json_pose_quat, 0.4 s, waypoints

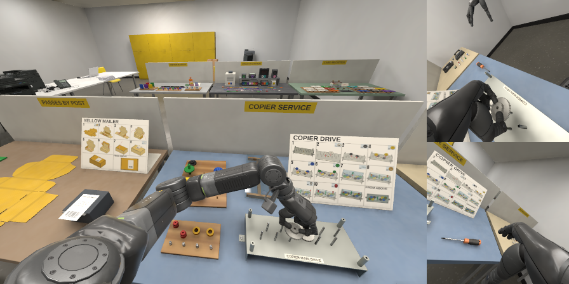R 406 -414 221, 42 2 -91, 91 4 42, 96, tips 15 -12 123, 21 106 124, 4 106 125, -13 107 122, -28 104 102. L 446 33 110, 0 0 -100, -18 98 0, 9, tips 18 -30 106, 18 -63 108, 6 -45 63, -10 -42 56, -22 -42 51. Base. Head 38 30. Camera 82 53 609, 66 53 -52, 62 -79 -3
{"right": {"position": [0.406, -0.414, 0.221], "rotation": [0.148, 0.673, 0.707, 0.156], "gripper": 0.096, "thumb": [0.015, -0.012, 0.123], "index": [0.021, 0.106, 0.124], "middle": [0.004, 0.106, 0.125], "ring": [-0.013, 0.107, 0.122], "little": [-0.028, 0.104, 0.102]}, "left": {"position": [0.446, 0.033, 0.110], "rotation": [0.002, -0.088, 0.996, 0.000], "gripper": 0.009, "thumb": [0.018, -0.030, 0.106], "index": [0.018, -0.063, 0.108], "middle": [0.006, -0.045, 0.063], "ring": [-0.010, -0.042, 0.056], "little": [-0.022, -0.042, 0.051]}, "base": [0.000, 0.000, 0.000], "head": [0.663, 0.522]}

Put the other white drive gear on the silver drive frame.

{"right": {"position": [0.406, -0.413, 0.221]}, "left": {"position": [0.446, 0.033, 0.105], "gripper": 0.000, "thumb": [0.017, -0.035, 0.104], "index": [0.019, -0.055, 0.105], "middle": [0.006, -0.044, 0.063], "ring": [-0.011, -0.042, 0.056]}}
